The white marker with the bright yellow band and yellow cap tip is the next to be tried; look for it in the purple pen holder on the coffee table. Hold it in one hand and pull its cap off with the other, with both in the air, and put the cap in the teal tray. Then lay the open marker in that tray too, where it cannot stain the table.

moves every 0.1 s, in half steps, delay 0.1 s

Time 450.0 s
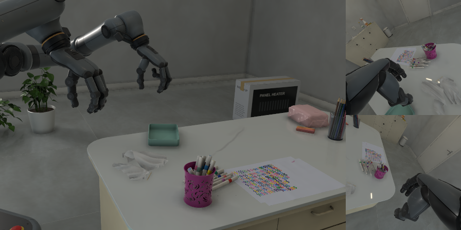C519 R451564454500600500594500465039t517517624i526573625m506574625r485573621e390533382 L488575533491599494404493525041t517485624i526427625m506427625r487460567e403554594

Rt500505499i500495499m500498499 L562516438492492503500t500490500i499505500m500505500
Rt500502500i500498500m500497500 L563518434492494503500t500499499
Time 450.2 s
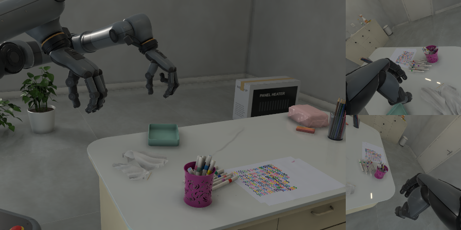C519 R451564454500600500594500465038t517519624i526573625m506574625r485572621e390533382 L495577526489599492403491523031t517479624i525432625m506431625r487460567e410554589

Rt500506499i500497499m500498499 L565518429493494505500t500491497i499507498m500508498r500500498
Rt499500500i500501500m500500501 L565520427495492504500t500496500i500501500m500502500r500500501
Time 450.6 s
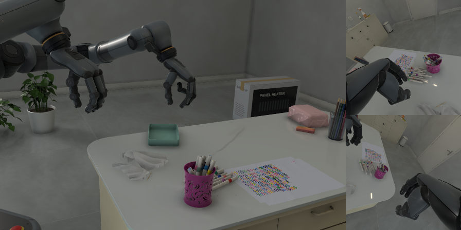C519 R451564454500600500594500465032t517523623i526570624m506571624r485571621e390533382 L509581511485598487402487518019t517472623i525436624m506436624r487460566e427562573

Rt500501500i500501500m500499500 L566520426494492507500t500501500m500499500
Rt500498500i500502500 L565522427494490507500t500501501
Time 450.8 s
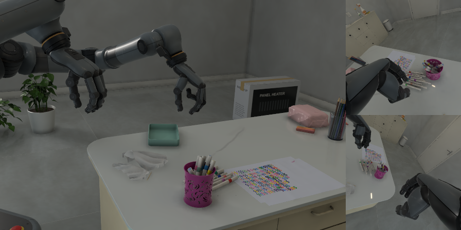C519 R451564454500600500594500465025t517527623i525567624m506570624r485571621e390533382 L517583503482597484402484515020t517472623i525436624m506435624r487460566e433563563

L565526427492488507500i500499500
L563530428492488507500
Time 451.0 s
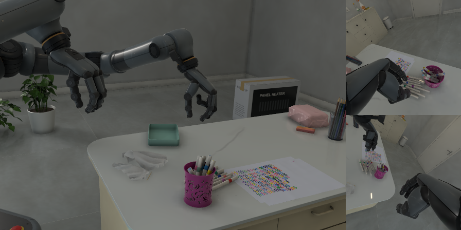C519 R451564454500600500594500465029t517525623i526570624m506570625r485571621e390533382 L524586495479596481403481512021t517473623i525435625m506435624r487460567e438564552

L557538430491486510500
L548544440491486510500
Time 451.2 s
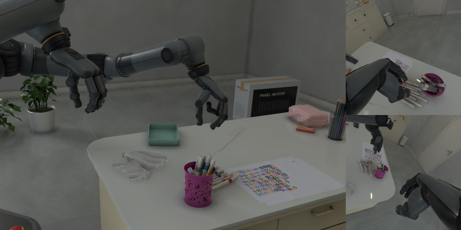C519 R451564454500600500594500465031t517523623i526571624m506570625r485571621e390533382 L531590487476594477403477508021t517472624i525435625m506435624r487460567e442562541

L528542460493490505500
L511532477
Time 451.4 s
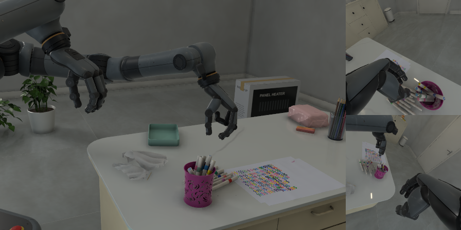C519 R451564454500600500594500465031t517523623i526571624m506570625r485571621e390533382 L535595481473592472404473504021t517472624i525434625m506435624r487460567e443562533

L503518490
hold
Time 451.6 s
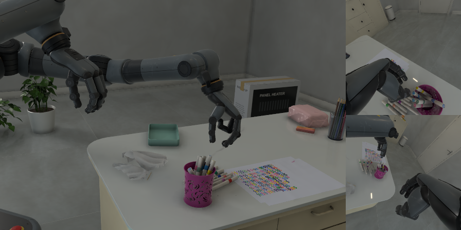C519 R451564454500600500594500465031t517523623i526571624m506570625r485571621e390533382 L536598480473592471404473503021t517472624i525434625m506435624r487460567e443563532

hold
hold
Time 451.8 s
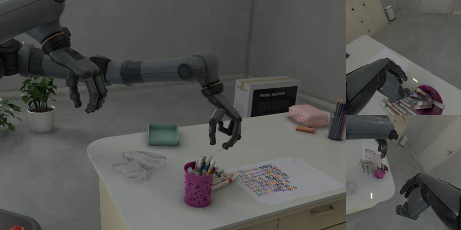C519 R451564454500600500594500465031t517523623i526571624m506570625r485571621e390533382 L536598479474592471404474503021t517472624i525434625m506435624r487460567e443563532

L493512486498500501500
L487524471
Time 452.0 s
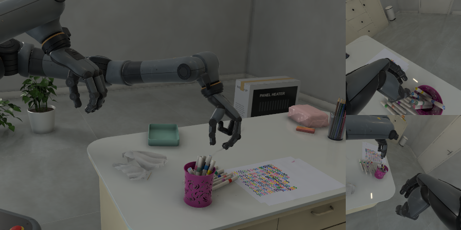C519 R451564454500600500594500465031t517523623i526571624m506570625r485571621e390533382 L535599478474592471404474503021t517472624i525434625m506435624r487460567e443564532

L486534469
L487534475
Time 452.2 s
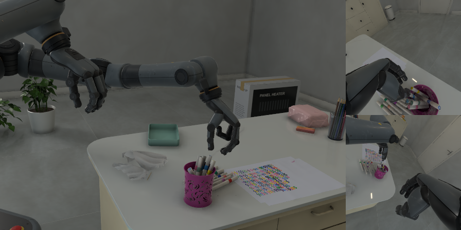C519 R451564454500600500594500465031t517523623i526571624m506570625r485571621e390533382 L534601476474592471404473503021t517472624i525434625m506435624r487460567e443565532

L487534481e498514505
L490526489
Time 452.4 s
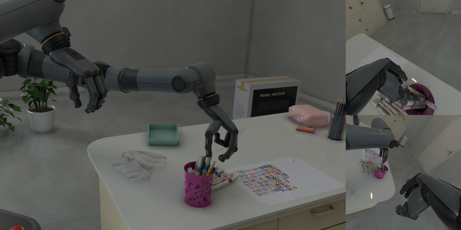C519 R451564454500600500594500465031t517523623i526571624m506570625r485571621e390533382 L533606473474592471404473503021t517472624i525434625m506435624r487460567e442567531

L492520495
L493516494
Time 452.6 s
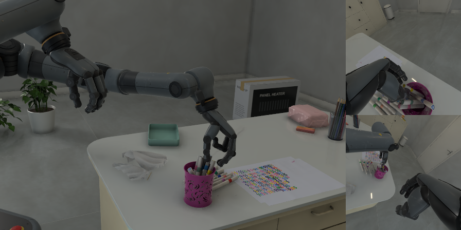C519 R451564454500600500594500465031t517523623i526571624m506570625r485571621e390533382 L531609472474592471404473503021t517472624i525434625m506435624r487460567e442569533

hold
hold
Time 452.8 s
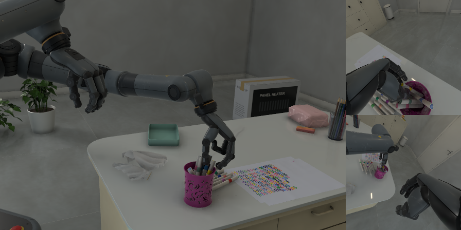C519 R451564454500600500594500465031t517523623i526571624m506570625r485571621e390533382 L531610471474592471404473503021t517472624i525434625m506435624r487460567e442569533

Lt500497500i500503500m500502501
Lt500494500i500505500m500504501
Lm500505500
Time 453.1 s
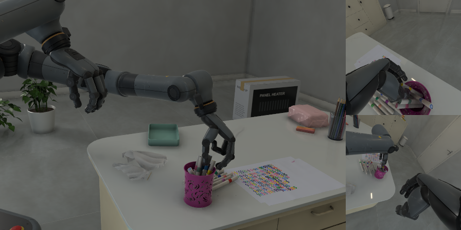C519 R451564454500600500594500465031t517523623i526571624m506570625r485571621e390533382 L531610471474592471404473503019t517471624i525436625m506435625r487460567e442570533

Lt500495500i499505500m500506500
Lt500495500i499505500m500506500
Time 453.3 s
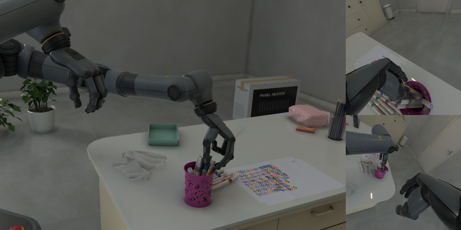C519 R451564454500600500594500465031t517523623i526571624m506570625r485571621e390533382 L531610471474592471404473503011t517467624i525439625m506439625r487460567e442570533

Lt500495500i499505500m500505500
Lt500499500i499506500m500501500
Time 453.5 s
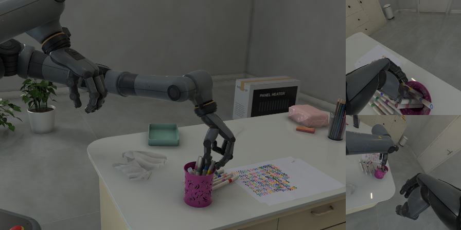C519 R451564454500600500594500465031t517523623i526571624m506570625r485571621e390533382 L531610471474592471404473503007t517465624i524442625m506442625r487460567e442569533

Li499506500m500500499
Lt500495498i500501499m500504498
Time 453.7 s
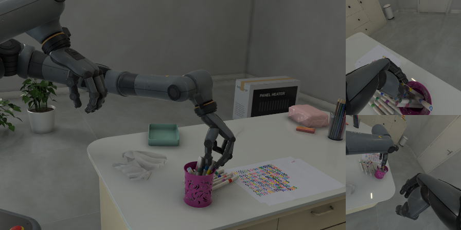C519 R451564454500600500594500465031t517523623i526571624m506570625r485571621e390533382 L531610472474592471404474503005t517465624i524445625m506442626r487460567e442569533

L500492500t500491497i500501498m500506497r500500498
L500478500m500505498r500500497
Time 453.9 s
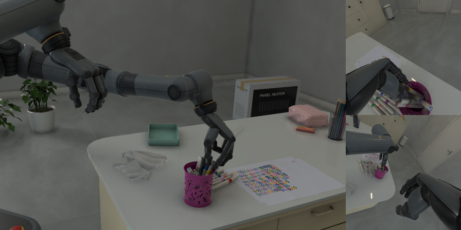C519 R451564454500600500594500465031t517523623i526571624m506570625r485571621e390533382 L531609472474592471404473503003t517464624i524446625m506443625r487460567e442569533

L500456500t501492498i500502499
L499438498t501492498i500504499m500504499r500500497
